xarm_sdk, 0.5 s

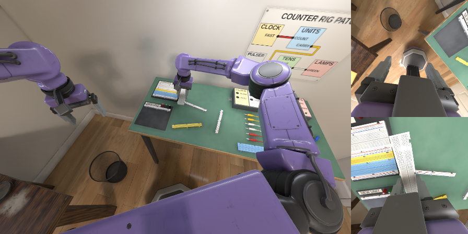R 616 -202 887, 0 0 -100, -47 -88 0, 37. L 460 220 1046, 0 0 -100, 10 -100 0, 94. Camera 119 -19 1418, 55 -15 -82, -27 -96 0
right.set_servo_cartesian([615.8, -201.8, 887.3, 179.9, 0.0, -27.9])
right.set_gripper_position(334)
left.set_servo_cartesian([459.9, 220.0, 1045.9, -180.0, 0.0, 5.5])
left.set_gripper_position(850)

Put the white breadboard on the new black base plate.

right.set_servo_cartesian([592.1, -120.1, 887.7, 179.9, 0.0, 30.0])
right.set_gripper_position(3)
left.set_servo_cartesian([460.0, 219.9, 1046.1, -180.0, 0.0, 5.5])
